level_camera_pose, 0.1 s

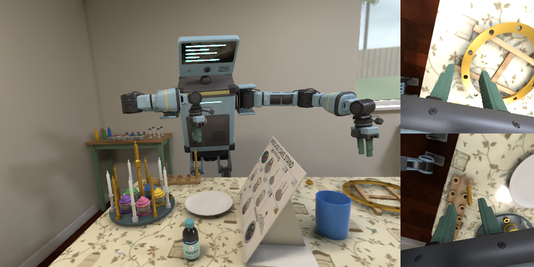R -28 233 1062, 1 100 1, 42 0 -91, 34. L 732 318 931, 8 99 -8, -4 -8 -100, 40. Base. Camera 470, -1 19 98, 100 6 0
R493558515501600501542500409034 L683579483508599492496492400040 B500500500

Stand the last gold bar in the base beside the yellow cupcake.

R491563514501600501542500409035
